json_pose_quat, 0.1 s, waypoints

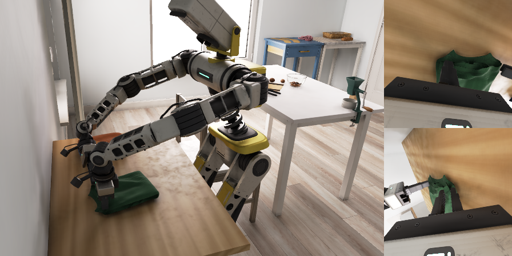R 551 -23 34, 4 77 -64, 3 -64 -76, 15. L 550 132 26, 0 -14 -99, -9 -99 14, 0. Base. Camera 728 1042 710, -44 -80 -41, -88 47 3
{"right": {"position": [0.551, -0.023, 0.034], "rotation": [0.422, -0.906, -0.007, -0.025], "gripper": 0.015}, "left": {"position": [0.550, 0.132, 0.026], "rotation": [0.069, 0.997, -0.045, 0.005], "gripper": 0.000}, "base": [0.000, 0.000, 0.000]}

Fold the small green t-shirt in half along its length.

{"right": {"position": [0.551, -0.034, 0.034], "rotation": [0.418, -0.908, -0.007, -0.025]}, "left": {"position": [0.550, 0.132, 0.024], "rotation": [0.071, 0.996, -0.045, 0.007]}}
